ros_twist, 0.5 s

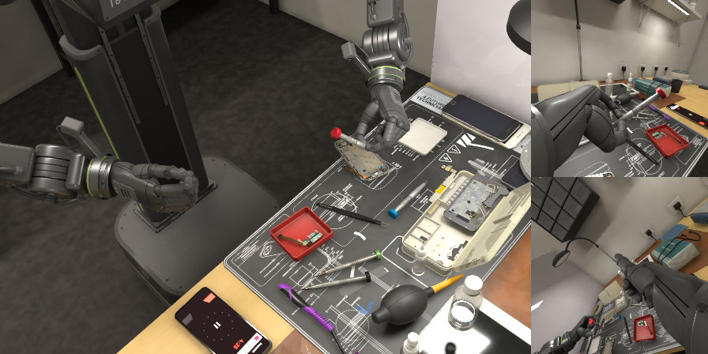R 466 -183 230, 25 97 -4, 96 -25 -10, 0, tips 54 81 67, 19 49 74, 4 50 78, -10 46 74, -25 43 64. L 559 76 109, 0 -78 -62, -96 18 -22, 0, tips 15 -28 90, 16 -45 92, 6 -37 53, -9 -35 47, -18 -35 43. Base. Camera 937 -415 763, -53 39 -75, 69 72 -11

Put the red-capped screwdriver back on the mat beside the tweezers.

right_twist: {linear: {x: 0.000, y: 0.000, z: 0.000}, angular: {x: 0.00, y: 0.00, z: 0.00}}
right_gripper: {position: 0.000}
right_thumb: {thumb_x: 0.000, thumb_y: 0.000, thumb_z: 0.000}
right_index: {index_x: 0.000, index_y: 0.000, index_z: 0.000}
right_middle: {middle_x: 0.000, middle_y: 0.000, middle_z: 0.000}
right_ring: {ring_x: 0.000, ring_y: 0.000, ring_z: 0.000}
right_little: {little_x: 0.000, little_y: 0.000, little_z: 0.000}
left_twist: {linear: {x: -0.012, y: -0.012, z: -0.021}, angular: {x: 0.60, y: -0.09, z: -0.27}}
left_gripper: {position: 0.001}
left_thumb: {thumb_x: 0.000, thumb_y: 0.000, thumb_z: 0.000}
left_index: {index_x: 0.000, index_y: 0.000, index_z: 0.000}
left_middle: {middle_x: 0.000, middle_y: 0.000, middle_z: 0.000}
left_ring: {ring_x: 0.000, ring_y: 0.000, ring_z: 0.000}
left_little: {little_x: 0.000, little_y: 0.000, little_z: 0.000}
cmd_vel: {linear: {x: 0.000, y: 0.000}, angular: {z: 0.000}}
